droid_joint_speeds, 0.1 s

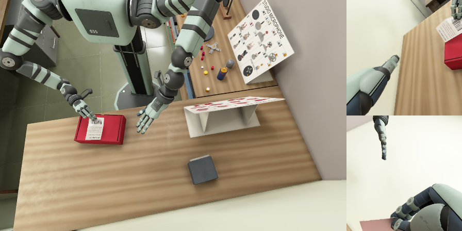R joints 68 38 40 103 -71 4 -119, 458 -35 961, 57 65 -50, 33 38 86, 0, tips 12 35 103, 19 42 105, 5 44 104, -8 37 47. L joints 161 50 3 120 14 -13 -69, 461 274 1090, 2 -2 -100, -79 61 -3, 24, tips 47 -87 63, 22 -118 84, 4 -129 85, -14 -122 82. Torso joints 819. Base. Camera 709 370 1754, -36 -3 -93, -11 99 2

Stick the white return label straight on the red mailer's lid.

[-0.24, 0.11, 0.04, -0.09, -0.07, -0.22, -0.06, 1.00, 0.000, 0.000, 0.000, 0.000, 0.000, 0.000, 0.000, 0.000, 0.000, 0.000, 0.000, 0.000, -0.89, -0.07, 0.37, 0.06, -0.47, 0.52, -0.30, 0.70, 0.000, 0.000, 0.000, 0.000, 0.000, 0.000, 0.000, 0.000, 0.000, 0.000, 0.000, 0.000, -0.005, 0.000, 0.000, 0.00]
